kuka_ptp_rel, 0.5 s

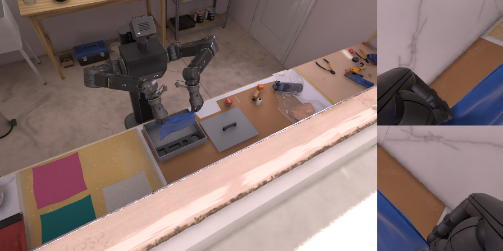R joints 130 29 -110 89 95 -68 56, 582 -90 280, 0 3 -100, 100 6 0, 0, tips 11 36 103, 18 42 105, 2 43 106, -11 38 102, -23 40 91. L joints 130 28 -111 89 95 -68 58, 581 86 279, 0 -3 -100, -100 5 0, 0, tips 13 -42 103, 18 -40 105, 3 -40 104, -11 -38 102, -24 -40 92. Torso joints 647. Base. Camera 1217 -342 1248, -47 31 -83, 45 89 7

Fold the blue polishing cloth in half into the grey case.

R: PTP_REL {A1 -2.79, A2 0.50, A3 -1.07, A4 1.40, A5 -3.17, A6 2.57, A7 1.83}
L: PTP_REL {A1 -3.03, A2 -0.36, A3 -1.18, A4 1.06, A5 -3.34, A6 2.44, A7 2.87}
